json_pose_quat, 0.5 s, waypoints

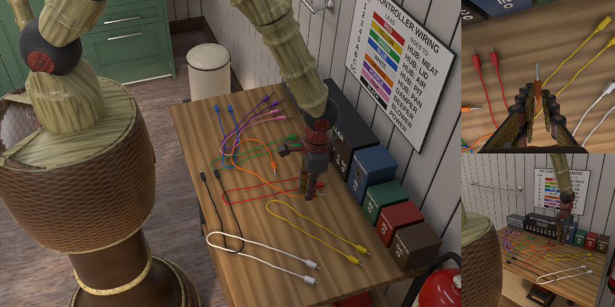R 580 -214 97, -1 1 -100, -20 -98 0, 12. Base. Camera 160 -952 1088, 19 68 -71, 96 -29 -3
{"arm": {"position": [0.580, -0.214, 0.097], "rotation": [0.003, -0.995, 0.101, 0.006], "gripper": 0.012}, "base": [0.000, 0.000, 0.000]}

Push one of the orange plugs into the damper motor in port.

{"arm": {"position": [0.651, -0.286, 0.069], "rotation": [0.001, -1.000, 0.001, 0.000], "gripper": 0.000}}
